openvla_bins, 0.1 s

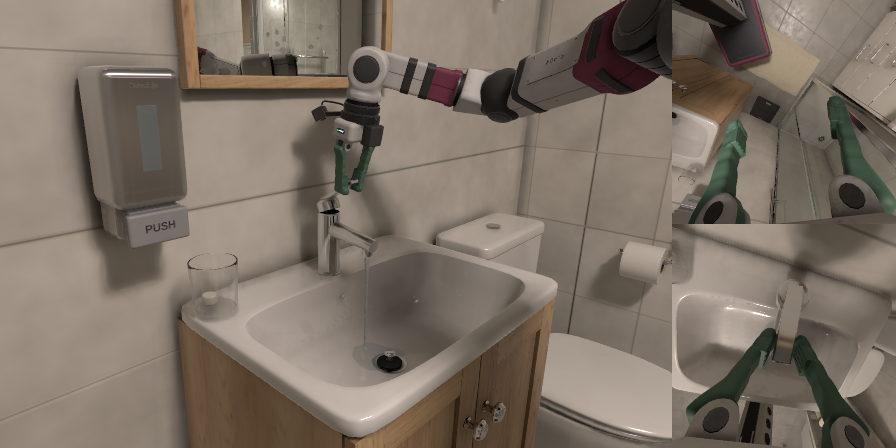R 25 -73 884, -14 90 41, 71 -20 68, 21. L 185 9 83, 0 96 28, 0 28 -96, 100. Camera 1208, 0 -96 -28

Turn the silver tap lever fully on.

128 128 128 127 128 128 1 128 128 128 128 128 128 255
